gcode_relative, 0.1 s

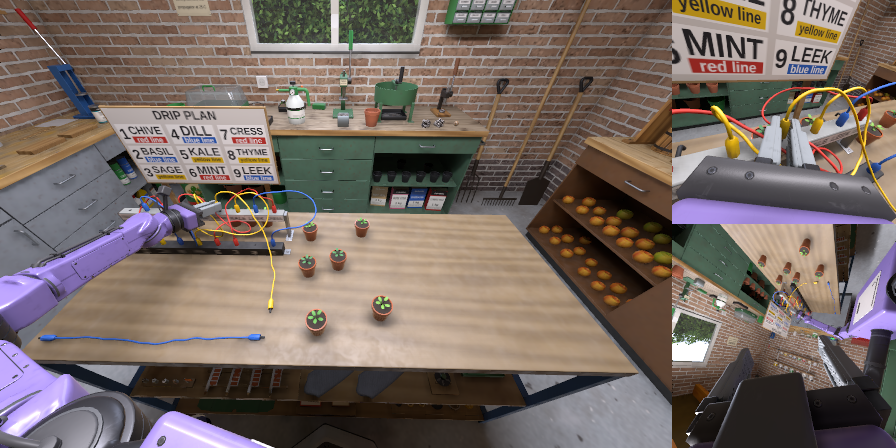R 310 -367 561, 37 78 -51, -89 14 -44, 94. L 608 575 146, 94 -24 -26, -24 -97 0, 14. Base. Head 15 42. Camera 131 22 610, 72 19 -67, 26 -97 0

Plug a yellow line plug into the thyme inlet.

T2 G91 G1 X0.0 Y0.0 Z0.0 A0.0 B0.0 C0.0 S0.4
